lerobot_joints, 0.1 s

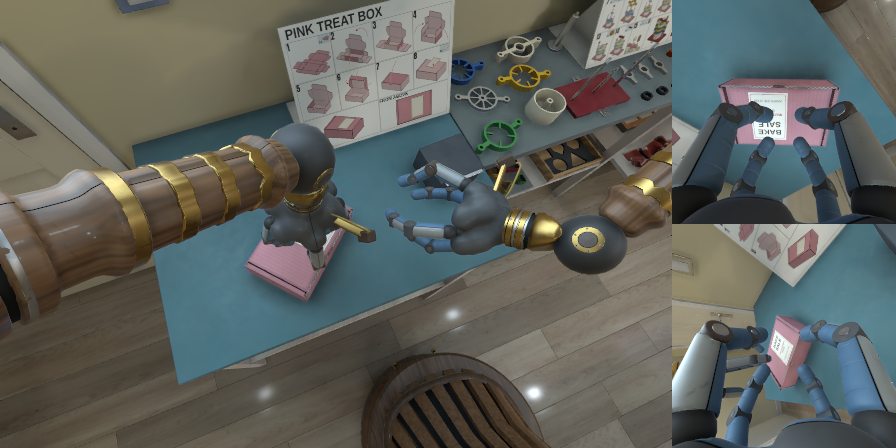R joints 21 90 -134 125 -11 -60 -38, 602 101 187, 65 56 -51, -64 6 -76, 69, tips 0 -44 179, 45 0 179, 0 44 179, -44 0 179. L joints 50 99 -124 112 83 -55 62, 619 297 142, 5 2 -100, -100 -1 -5, 50, tips 0 35 179, 34 0 179, 0 -34 179, -34 0 179. Torso joints 456. Base. Camera 384 326 763, 35 -13 -93, -31 -95 2
{"right_j1.pos": 21.3, "right_j2.pos": 89.5, "right_j3.pos": -133.7, "right_j4.pos": 125.0, "right_j5.pos": -11.1, "right_j6.pos": -60.1, "right_j7.pos": -38.0, "right_grip.pos": 35, "right_thumb_x.pos": 0.0, "right_thumb_y.pos": -44.4, "right_thumb_z.pos": 178.8, "right_index_x.pos": 44.7, "right_index_y.pos": -0.2, "right_index_z.pos": 179.1, "right_middle_x.pos": 0.0, "right_middle_y.pos": 44.4, "right_middle_z.pos": 178.6, "right_ring_x.pos": -44.4, "right_ring_y.pos": -0.1, "right_ring_z.pos": 178.5, "left_j1.pos": 50.4, "left_j2.pos": 99.5, "left_j3.pos": -123.6, "left_j4.pos": 111.6, "left_j5.pos": 82.5, "left_j6.pos": -54.9, "left_j7.pos": 62.5, "left_grip.pos": 25, "left_thumb_x.pos": 0.0, "left_thumb_y.pos": 34.9, "left_thumb_z.pos": 179.2, "left_index_x.pos": 34.5, "left_index_y.pos": 0.1, "left_index_z.pos": 179.2, "left_middle_x.pos": 0.2, "left_middle_y.pos": -34.3, "left_middle_z.pos": 178.8, "left_ring_x.pos": -34.5, "left_ring_y.pos": 0.0, "left_ring_z.pos": 179.1, "t1.pos": 455.7, "forward.pos": 0.0, "left.pos": 0.0, "turn_left.pos": 0.0}

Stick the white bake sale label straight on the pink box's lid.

{"right_j1.pos": 21.4, "right_j2.pos": 89.8, "right_j3.pos": -133.6, "right_j4.pos": 125.1, "right_j5.pos": -10.8, "right_j6.pos": -60.0, "right_j7.pos": -38.0, "right_grip.pos": 35, "right_thumb_x.pos": 0.0, "right_thumb_y.pos": -44.4, "right_thumb_z.pos": 178.8, "right_index_x.pos": 44.7, "right_index_y.pos": -0.1, "right_index_z.pos": 179.1, "right_middle_x.pos": 0.1, "right_middle_y.pos": 44.5, "right_middle_z.pos": 178.6, "right_ring_x.pos": -44.4, "right_ring_y.pos": -0.2, "right_ring_z.pos": 178.4, "left_j1.pos": 57.0, "left_j2.pos": 102.2, "left_j3.pos": -124.2, "left_j4.pos": 118.3, "left_j5.pos": 80.0, "left_j6.pos": -52.4, "left_j7.pos": 62.7, "left_grip.pos": 28, "left_thumb_x.pos": 0.0, "left_thumb_y.pos": 37.4, "left_thumb_z.pos": 179.2, "left_index_x.pos": 36.5, "left_index_y.pos": 0.1, "left_index_z.pos": 179.2, "left_middle_x.pos": 0.2, "left_middle_y.pos": -37.6, "left_middle_z.pos": 178.8, "left_ring_x.pos": -36.5, "left_ring_y.pos": 0.0, "left_ring_z.pos": 179.1, "t1.pos": 452.5, "forward.pos": -0.2, "left.pos": 0.0, "turn_left.pos": 0.0}
